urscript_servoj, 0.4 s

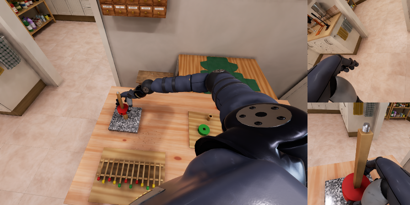R joints 51 46 -80 82 84 -23 19, 568 -152 130, -13 48 -87, 97 26 0, 59, tips 16 10 124, 24 84 125, 6 84 125, -10 43 56, -22 42 51. L joints 55 68 -20 112 70 -97 28, 497 384 507, 0 0 -100, -100 0 0, 96, tips 15 12 123, 21 -106 124, 4 -106 125, -13 -107 122, -28 -104 102. Torso joints 807. Base. Head -35 53. Camera 110 -42 770, 49 -35 -80, -58 -81 0
servoj([0.8868, 0.8022, -1.4019, 1.4275, 1.4662, -0.4020, 0.3374]) # right
rq_move(97) # right
set_thumb([0.016, 0.010, 0.124]) # right
set_index([0.024, 0.084, 0.125]) # right
set_middle([0.006, 0.084, 0.125]) # right
set_ring([-0.010, 0.043, 0.056]) # right
set_little([-0.022, 0.042, 0.051]) # right
servoj([0.9547, 1.1855, -0.3446, 1.9611, 1.2258, -1.6962, 0.4936]) # left
rq_move(0) # left
set_thumb([0.015, 0.012, 0.123]) # left
set_index([0.021, -0.106, 0.124]) # left
set_middle([0.004, -0.106, 0.125]) # left
set_ring([-0.013, -0.107, 0.122]) # left
set_little([-0.028, -0.104, 0.102]) # left
set_torso([0.807])
set_base([0.000, 0.000, 0.0000])
set_head([-0.6190, 0.9288])

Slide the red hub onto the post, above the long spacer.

servoj([0.8880, 0.8093, -1.3969, 1.4275, 1.4818, -0.4088, 0.3214]) # right
rq_move(77) # right
set_thumb([0.016, 0.005, 0.124]) # right
set_index([0.024, 0.088, 0.125]) # right
set_middle([0.006, 0.089, 0.126]) # right
set_ring([-0.011, 0.043, 0.056]) # right
servoj([0.9556, 1.1850, -0.3449, 1.9618, 1.2256, -1.6972, 0.4943]) # left
set_base([0.000, 0.000, 0.0001])
set_head([-0.6166, 0.9291])
